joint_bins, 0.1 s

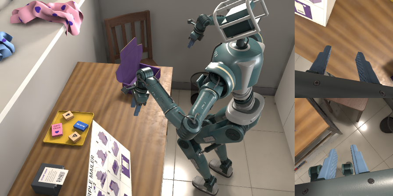R joints 73 57 -57 132 76 -103 68, 398 -215 1002, 34 0 -94, -1 -100 0, 28. L joints 112 99 -88 117 83 -106 64, 325 508 1043, 18 21 -96, 76 -65 0, 50. Torso joints 363. Base. Camera -289 1259 2009, 43 -60 -68, -82 -57 -2

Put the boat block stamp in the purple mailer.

128 128 128 128 128 128 128 66 128 128 128 128 128 128 128 116 128 132 135 116
